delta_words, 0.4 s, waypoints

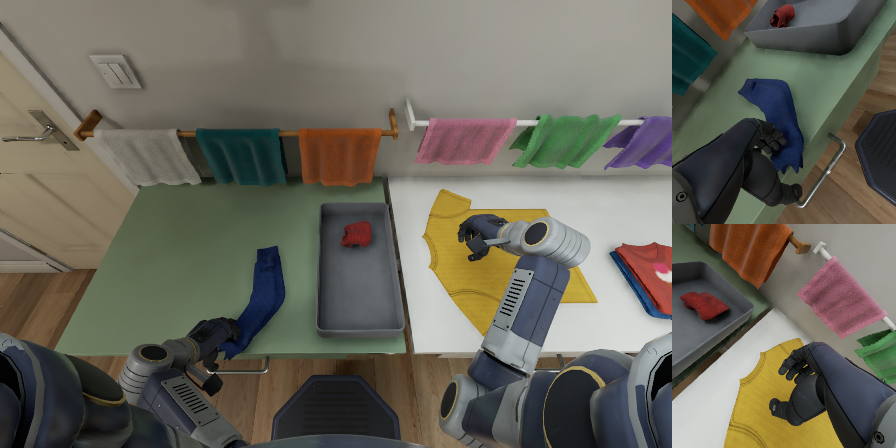R 324 586 339, 0 100 0, -9 0 100, 37, tips 15 21 124, 21 73 125, 4 73 125, -13 73 122, -28 76 109. L -275 736 133, -6 99 -13, -35 -14 -92, 62, tips 15 -8 124, 21 -85 125, 4 -85 125, -13 -86 122, -27 -88 109. Base. Head 0 55. Camera 1559, 0 82 57, 100 0 0

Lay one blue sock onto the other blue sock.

R near 1 open 1t500500500i500499500m500500500r500500500l500499500 L right 2 down 1 near 27 ccw 7 open 1t500500500i500500501m501499500r500500500l500498499 B500500500
